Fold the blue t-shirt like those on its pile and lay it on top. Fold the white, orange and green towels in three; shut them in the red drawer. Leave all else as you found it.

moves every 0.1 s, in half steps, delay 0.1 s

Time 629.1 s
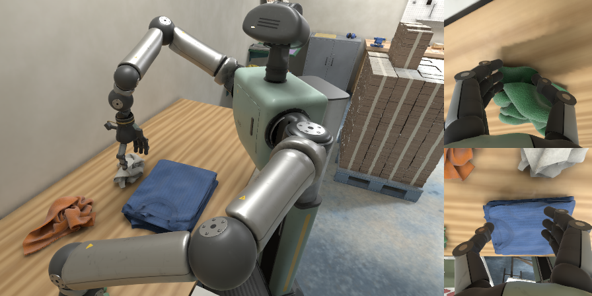C533 R422643446500600500530500595086t500447645i523552647m500551646r477551647e449543511 L439686316502600502427502432049t500533645i523467647m500467647r477467647e505584310

L503506502t500485497i500507499m500507499r500507499
Li500506499
Lt500491499i500505500r500505500
Lt500498500m500503500
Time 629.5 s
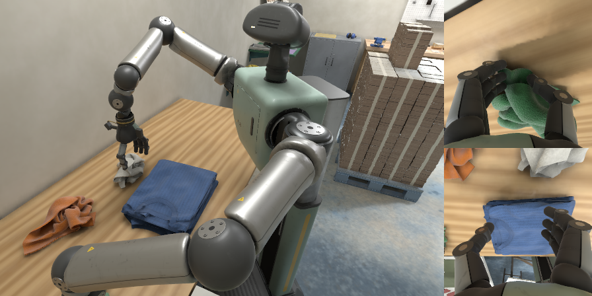C533 R422643446500600500530500595086t500447645i523552647m500551646r477551647e449543511 L439688316501600501427502432032t500523643i523473646m500473646r477473646e505585310

Lt500500501i500502500r500503500
Lt500501501
Lt500502501r500501500
hold
L504502501t500505502i500499501m500499501r500499501
L506502502t500506502
L507502503t500506502
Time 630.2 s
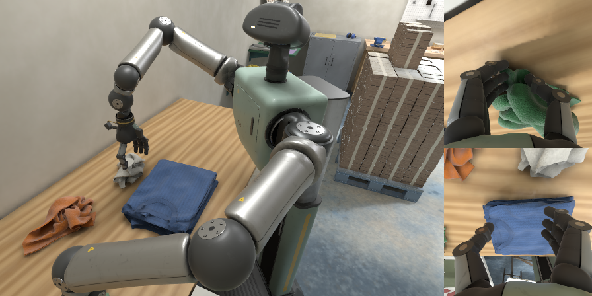C533 R422643446500600500530500595086t500447645i523552647m500551646r477551647e449543511 L439688316501600502427502432028t500521643i523476646m500476646r477476646e505585310

Lt500503501i500502500m500502500r500502500
L506502502t500498500
L506502502t500492498i500505499m500504499r500504499
L505502504501500498500t500488497i500506498m500506499r500506499
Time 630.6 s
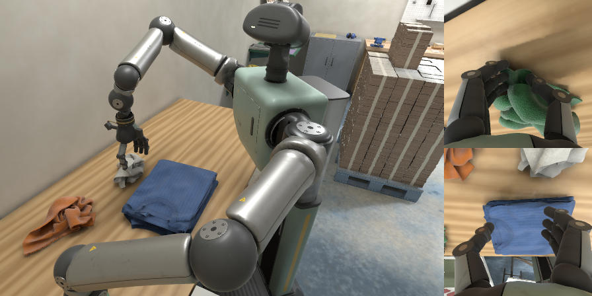C533 R422643446500600500530500595086t500447645i523552647m500551646r477551647e449543511 L440688316501600501427502432028t500522644i523477647m500477646r477477646e505585309

L506502505i500506498
L506502505t500492498i500505499m500505499r500505499
L507500503t500494498i500504499m500504499r500504499
Lt500495499i500504500m500504499r500504499
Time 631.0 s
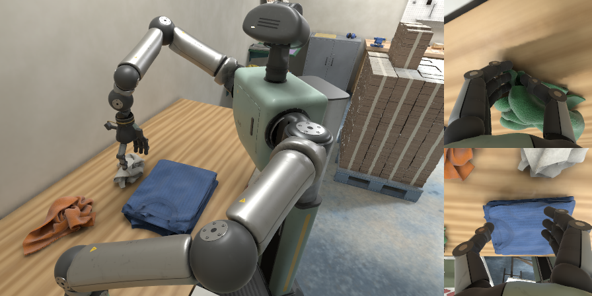C533 R422643446500600500530500595086t500447645i523552647m500551646r477551647e449543511 L440689317502600502427503432013t500512641i523483645m500482645r477482645e505585309

L505500504r500504500
Lt500496500m500503500
L505498504i500502500m500504500r500503500
L506498505501500498500t500496500i500503500r500503500
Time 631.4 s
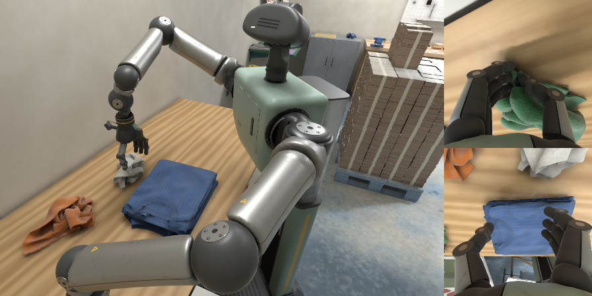C533 R422643446500600500530500595086t500447645i523552647m500551646r477551647e449543511 L441689317502600502427503432007t500509641i523486645m500484645r477485645e506585309

Lt500496499m500504499r500503499
L502500504t500495499i500503500m500505499r500504500
hold
L503500502i500502500
Lt500495498i500502499m500506498r500504499
Lt500494498
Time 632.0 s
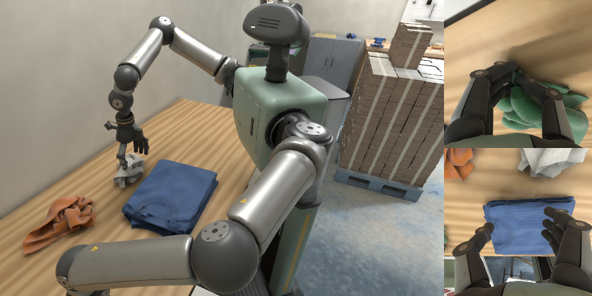C533 R422643446500600500530500595086t500447645i523552647m500551646r477551647e449543511 L441688318502600503427504432005t500508642i523490645m500485646r477488645e506585309

Li500502500
hold
Lm500507498r500504499
hold
Lt500494498
Li500501500
Lr500504499
R502496501 L502484504m500508498
R500490503500502500500 L503456505498502503500
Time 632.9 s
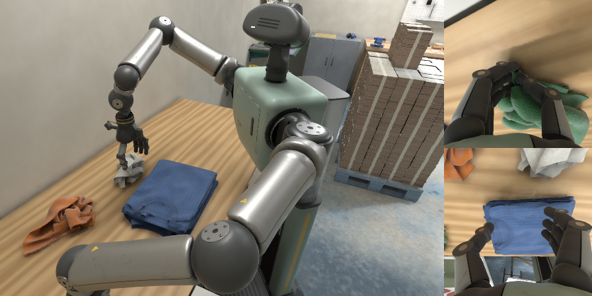C533 R422643446500600500530500595086t500447645i523552647m500551646r477551647e449543511 L441688318503600503427504432004t500507642i523493645m500485646r477489645e506585309

R500486503500508500500 L501434508t500493497i500501500r500504499e507464498
R500484500500514500500 L500426510497504500500
R498486499500518500500 L496428515497506500500e494458508
R494490498500520500500 L492432517499508502500m500509498e490452512
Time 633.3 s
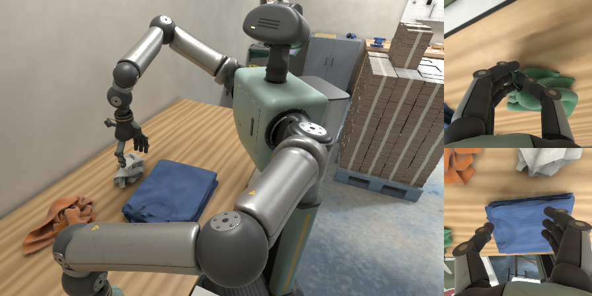C533 R422640446500600500537500593086t500447645i523552647m500551646r477551647e449542511 L441675319501600501425501434004t500507642i523494645m500485647r477491645e508578308

R494492498500520500500 L491432518499508502500r500503499e493452512
R495490496500520500500 L492430519500506500500i500501500m500509497e490454515
R497488495496520502500 L495432519499506502500t500492497r500504499e497454513
R497488495490522503500 L495432519493506505500e501458511
